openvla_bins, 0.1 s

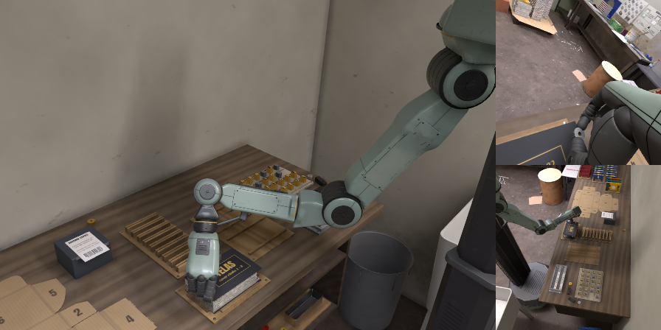R -99 333 1154, -3 87 49, -6 48 -87, 5, tips 22 38 128, 24 71 130, 8 53 79, -13 49 72. Base. Camera 899, 3 -88 -48

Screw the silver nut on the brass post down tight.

128 128 129 127 155 142 0 128 128 128 128 128 128 128 128 127 128 128 127 128 128 128
